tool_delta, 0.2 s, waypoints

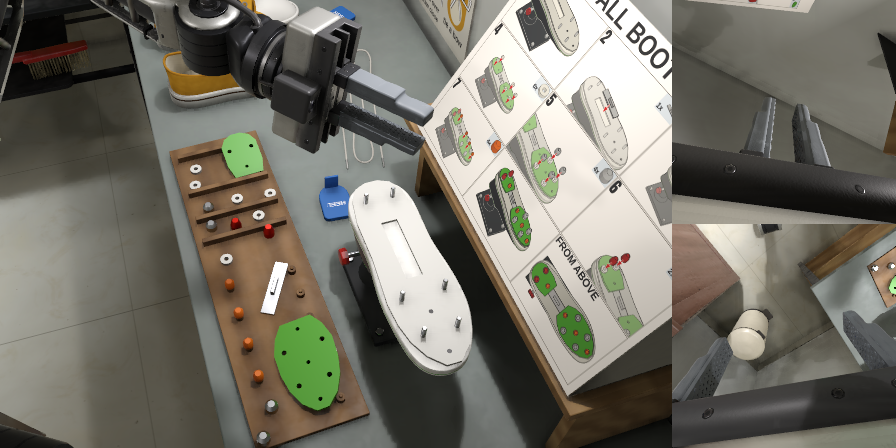R -146 518 92, 0 100 0, 9 0 100, 110. L 65 421 431, 85 6 -52, 18 -97 18, 19. Base. Camera 873, 0 79 61, 100 0 0

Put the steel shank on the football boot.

L485478490502480541500 B500500500
